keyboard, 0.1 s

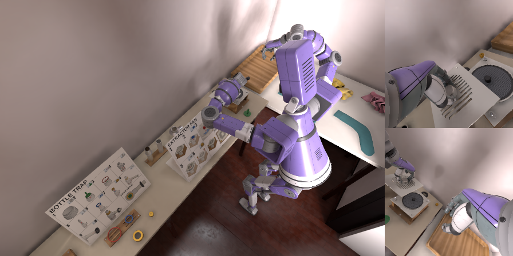R 457 913 1159, 0 100 0, -86 0 51, 27, tips 15 26 124, 24 68 125, 6 67 125, -10 40 66. L 190 1081 1024, 0 100 0, 62 0 -78, 24, tips 14 -25 124, 24 -63 125, 6 -65 125, -10 -43 56. Base. Camera 2097, -2 82 57, 100 2 0

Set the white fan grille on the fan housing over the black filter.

L> d4 f1 w3 x15
